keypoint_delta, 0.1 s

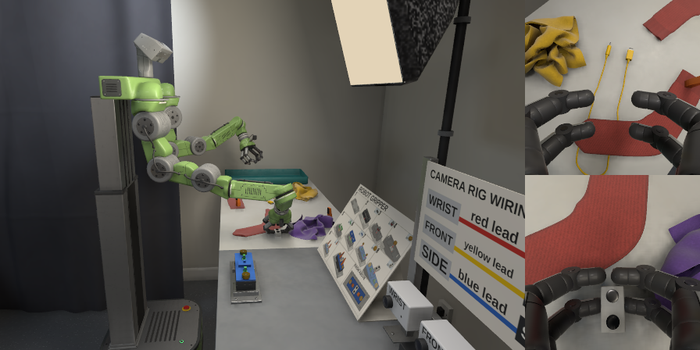R 71 591 1379, -7 82 57, 99 0 12, 4, tips 18 -13 127, 18 7 126, -18 17 130, -18 -18 130. L -36 414 1909, 42 82 -39, -68 0 -73, 34, tips 18 25 131, 18 -25 130, -18 -25 130, -18 25 130. Base. Camera 604, 0 25 97, 100 -2 0

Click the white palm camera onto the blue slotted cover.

R500500500493500499507500501t500497504i500509505m500499501r500502501 L500500500503500503497500497t500500500i500501500m500500500r500501500 B500500500
